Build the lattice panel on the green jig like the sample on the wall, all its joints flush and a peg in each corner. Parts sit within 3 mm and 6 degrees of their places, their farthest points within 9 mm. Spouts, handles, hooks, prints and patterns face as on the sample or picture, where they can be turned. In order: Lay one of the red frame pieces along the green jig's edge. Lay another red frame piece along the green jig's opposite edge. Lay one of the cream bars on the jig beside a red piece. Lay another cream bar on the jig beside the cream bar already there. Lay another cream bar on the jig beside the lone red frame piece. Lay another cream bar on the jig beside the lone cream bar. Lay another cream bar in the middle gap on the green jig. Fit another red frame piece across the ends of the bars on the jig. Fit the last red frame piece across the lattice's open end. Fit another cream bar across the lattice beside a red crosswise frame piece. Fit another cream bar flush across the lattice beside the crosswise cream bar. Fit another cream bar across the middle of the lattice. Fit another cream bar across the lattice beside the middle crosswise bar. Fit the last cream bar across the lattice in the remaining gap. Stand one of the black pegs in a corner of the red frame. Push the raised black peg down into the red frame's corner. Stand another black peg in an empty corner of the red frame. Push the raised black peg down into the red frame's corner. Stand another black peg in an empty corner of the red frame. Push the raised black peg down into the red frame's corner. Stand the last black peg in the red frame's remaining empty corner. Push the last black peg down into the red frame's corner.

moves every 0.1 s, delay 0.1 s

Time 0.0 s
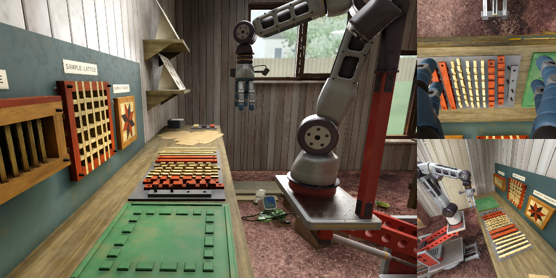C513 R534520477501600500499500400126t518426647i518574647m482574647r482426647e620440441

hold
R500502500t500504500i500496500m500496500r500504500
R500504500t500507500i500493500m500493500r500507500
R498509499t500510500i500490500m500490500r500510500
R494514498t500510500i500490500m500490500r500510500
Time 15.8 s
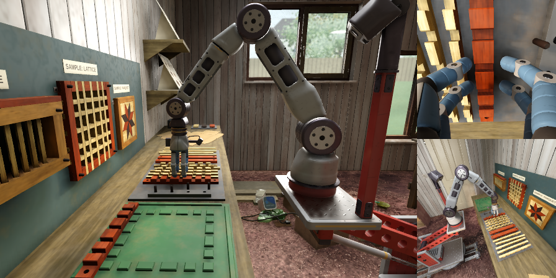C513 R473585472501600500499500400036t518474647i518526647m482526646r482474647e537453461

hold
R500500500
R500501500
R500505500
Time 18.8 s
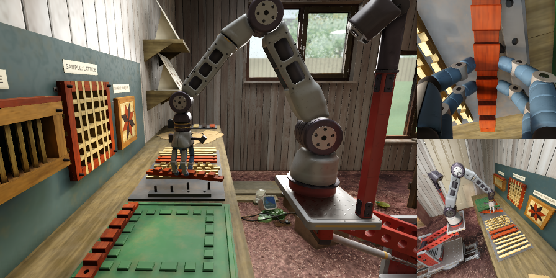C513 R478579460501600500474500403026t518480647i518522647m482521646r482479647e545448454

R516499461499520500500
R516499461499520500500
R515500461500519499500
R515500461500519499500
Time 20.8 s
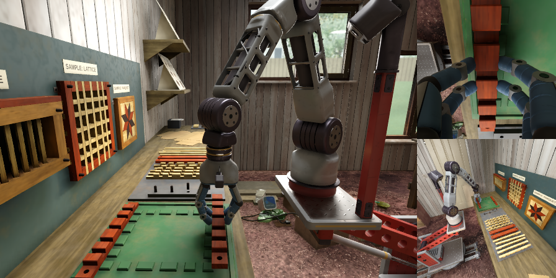C513 R507581384501600500400501501026t518480647i518522647m482521646r482479647e557447422

R500510500
hold
hold
hold
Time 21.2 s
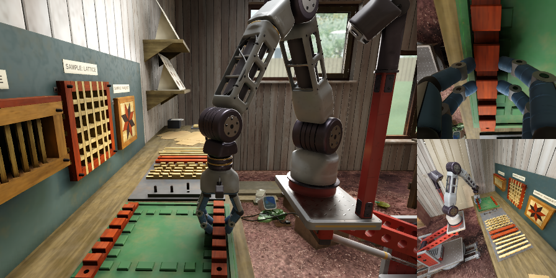C513 R507586384501600500400501503026t518480647i518522647m482521646r482479647e554449420

R501500500
R502500500501499499500
R502502500
R501503499
R501504500
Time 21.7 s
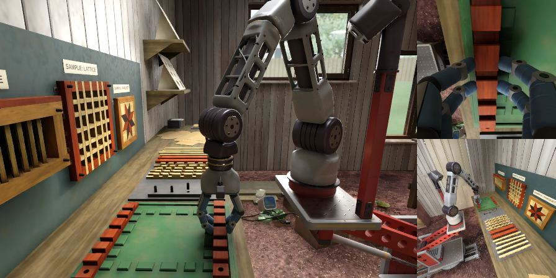C513 R507586384501600501400501502026t518480647i518522647m482521646r482479647e554449419

R500504500
R500504500
R500503500
R500502500
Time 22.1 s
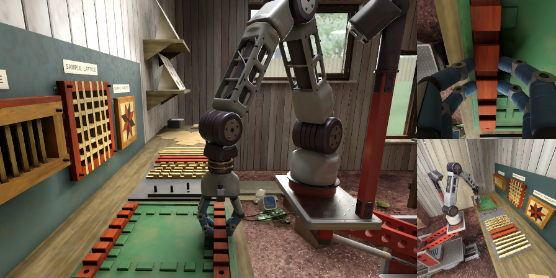C513 R508588384501600501400501502026t518480647i518522647m482521646r482479647e553450419

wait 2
Rt500505499i500493498m500493498r500507498
R500500500t500501500i500500501m500499500r500501500
Rt500499500i500501500m500501500r500499500
R500500500
R500500500t500499500i500501500m500501500r500499500
R500498500i500501500m500501500r500499500
R500492500t500496500i500503500m500504500r500496500
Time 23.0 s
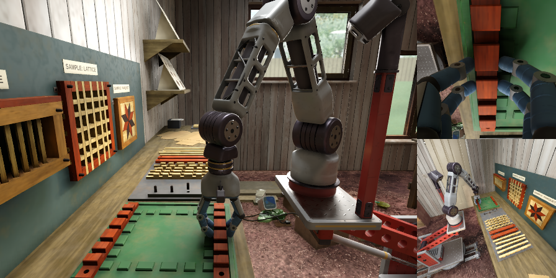C513 R508588384501600501400501502030t518478647i518524647m482523647r482477647e553450418

R500486501500499500500t500497500m500503500r500497500
R498482505500497500500m500502500
R496483511500494500500i500500499m500499500
R492489521500488500500m500499500
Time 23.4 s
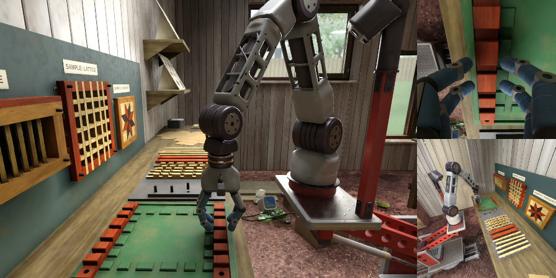C513 R508584384501600501400501501035t518475647i518526647m482526647r482475647e556448421

R489496531500482500500
R485500541500480500500
R484500546500479500500i500500501
R483500548500479500500
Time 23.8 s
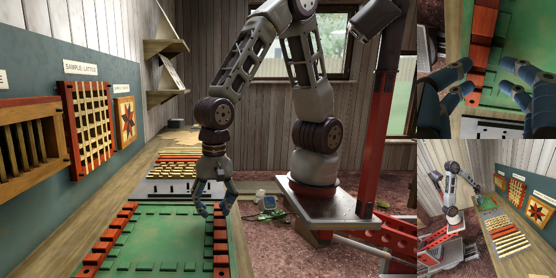C513 R503581396501600501402501478035t518475647i518525646m482525647r482474647e556446428

R483500548501479500500
R483501549501479500500
R483500549501479500500
R482500549500479501500
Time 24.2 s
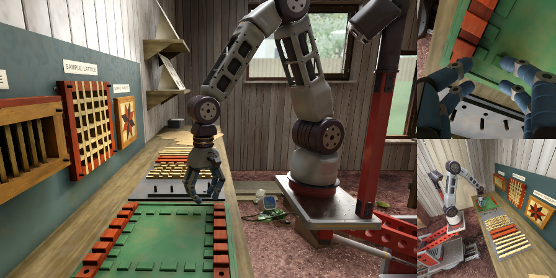C513 R497581416502600501413502451035t518475647i518526647m482525647r482474647e554445436

R482500548500479501500
R482500548501479500500
R483500548501479500500
R483500548501479500500
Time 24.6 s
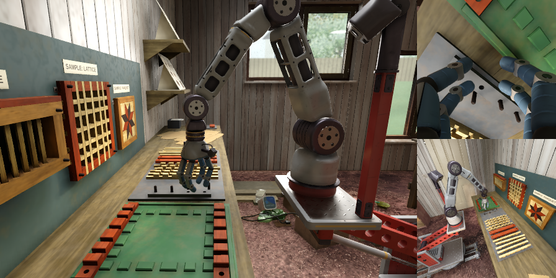C513 R490581436501600500431501428035t518475647i518526647m482525647r482474647e550446444

R483500548500479500500
R482500548500479500500
R482500549500479500500
R483500548501479500500
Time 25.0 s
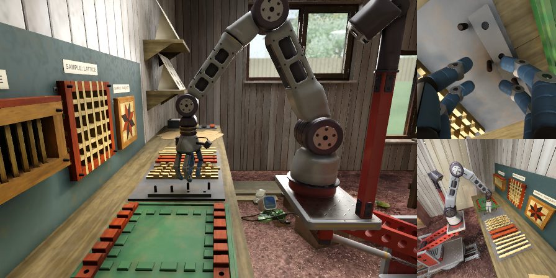C513 R483581455501600500455500411035t518475647i518526647m482525647r482474647e546448453

R484500548501479500500
R485500543501479501500
R486500538500480501500
R490500526500484500500
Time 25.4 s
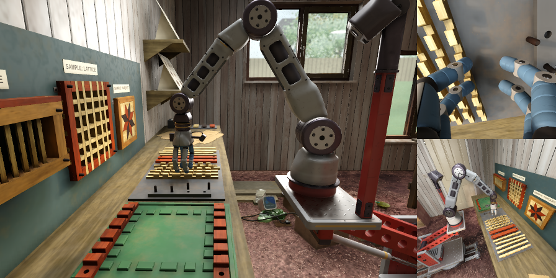C513 R477581474501600500483500402035t518475647i518526647m482525647r482474647e542451461

R494501517500490500500
R497508507501495500500
R499514503
R499512500
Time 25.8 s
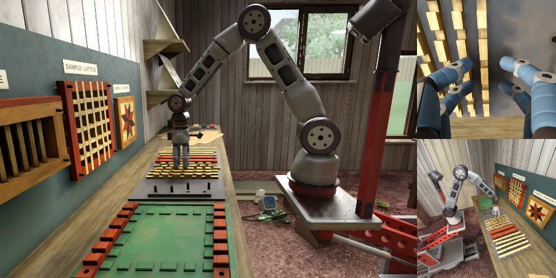C513 R474582483501600499499499400035t518475647i518526647m482525647r482474647e539453465

hold
hold
hold
R500502499t500505500i500496500m500497500r500504500
R500503499t500506500i500494500m500495500r500506500
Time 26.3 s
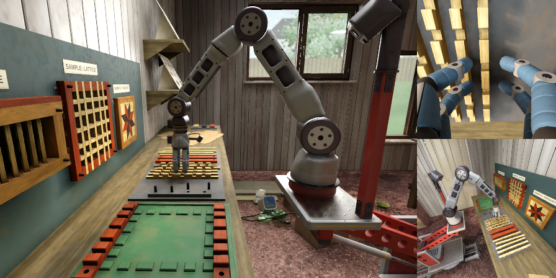C513 R473585483501600500499500400035t518475647i518525647m482525647r482474647e537454465

R501504499t500506500i500494500m500495500
R501504500t500504500i500495500m500495500r500505500
R500507500t500504499i500496499m500497499r500504499
R500509500t500507498i500491497m500492498r500509497
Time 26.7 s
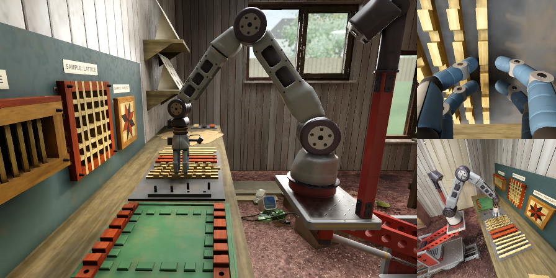C513 R474587482501600500499500400021t518482647i518519647m482520647r482481647e536454465

R500511499t500500499i500499500m500498500r500501500
R500510500m500500501
R500507500t500496501
hold
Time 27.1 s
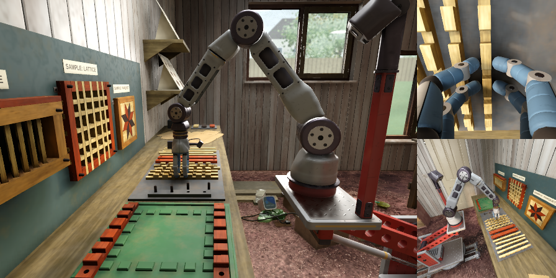C513 R474591482501600500499500400017t518483646i518516646m482517646r482483646e534456466

hold
R500500500
Rt500502500i500498500m500498500r500502500
Rt500505500i500495500m500495500r500505500
R500499501t500505500i500495500m500495500
Rt500505500i500495500m500495500r500505500
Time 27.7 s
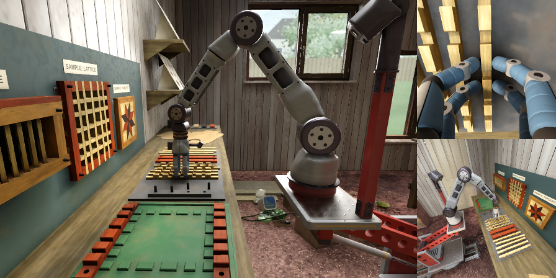C513 R474591482501600500499500400013t518485647i518514647m482515647r482485647e534456466

Rt500501500i500499500m500499500r500501500
R500499500t500504498i500493497m500494497r500506497
R500496500t500507497i500488495m500489495r500511495
R500487500t500509496i500486494m500486494r500514494
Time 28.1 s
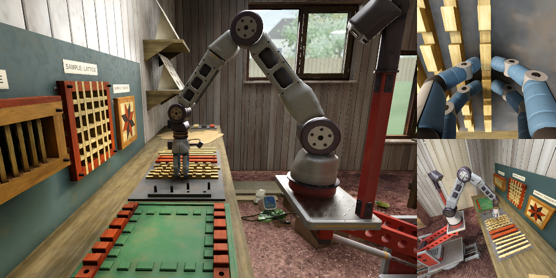C513 R474590482501600500499500400010t518487647i518513647m482513647r482487646e534456466

R500478500500501500500
R501473496500503500500
R503474490500506500500
R505483480499511500500
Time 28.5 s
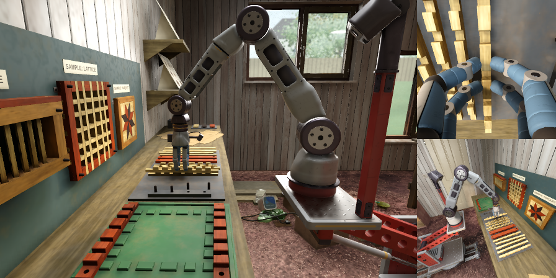C513 R474582481501600500496500400009t518487646i518512647m482512646r482488646e538453465

R507494471499516500500
R508500463500519500500
R509500459500519500500
R510500457500519500500
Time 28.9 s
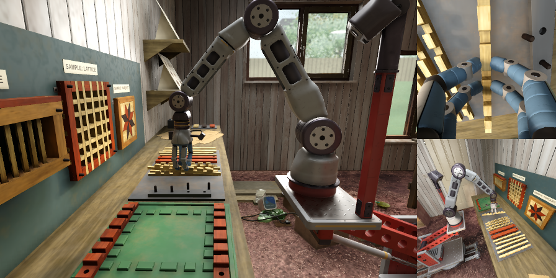C513 R477579469501600500474500403009t518487646i518512647m482512646r482488646e543450460

R511500456499519500500
R511500456499519500500
R510500456499519500500
R510500456500519500500
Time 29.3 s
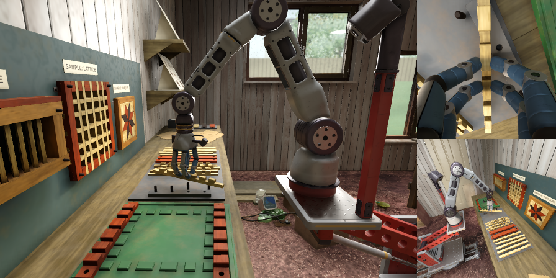C513 R481579451501600500449500414009t518487646i518512647m482512646r482488646e546448452

R510500456500519499500
R511500456499519499500
R510500456499520500500
R511500456499520500500
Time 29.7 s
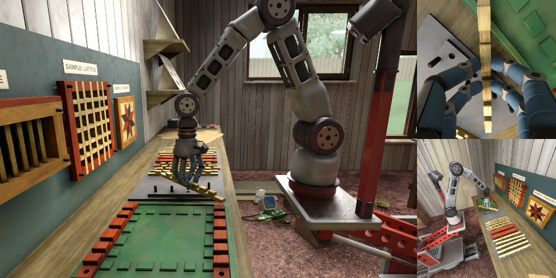C513 R485579433501600500428501430009t518487646i518512647m482512646r482488646e548447444

R510500457500519500500
R510500457500519500500
R510500456499519500500
R511500456499519500500
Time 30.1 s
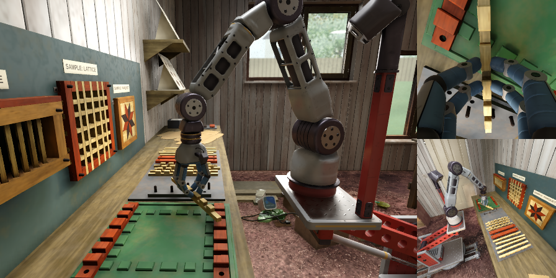C513 R489579416501600501412501452009t518487646i518512647m482512646r482488646e550447437

R511500456499519500500
R510500456500520500500
R510500457500520500500
R509499461499519500500
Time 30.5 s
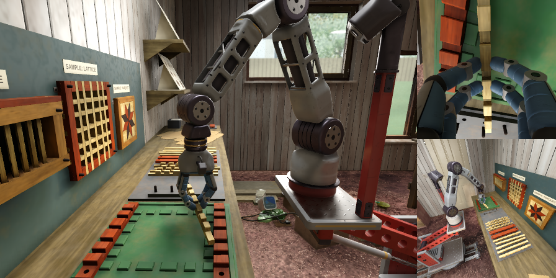C513 R493579398500600501402501478009t518487646i518512647m482512646r482488646e551448429

R508501467499518500500
R505506476499514499500
R504512484500509499500
R502515493500505500500
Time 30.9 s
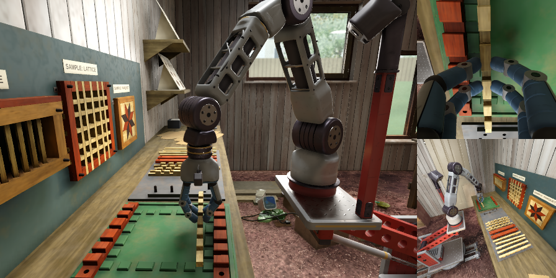C513 R495580386501600500400501500009t518487646i518512647m482512646r482488646e551450422

R501515497
R500509500499500500500
R500504500
hold
